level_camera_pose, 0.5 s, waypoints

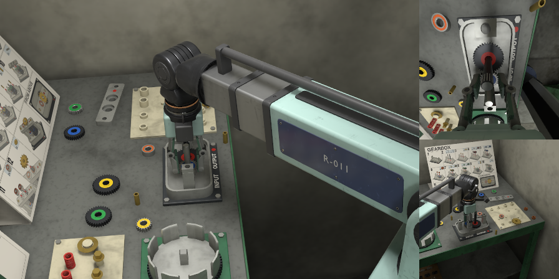R -90 882 1030, 0 100 0, 100 0 6, 36. Base. Camera 934, -3 62 78, 100 5 0
R477721508500600500600500506036 B500500500

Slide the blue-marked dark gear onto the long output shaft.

R477721508500600500600500506051
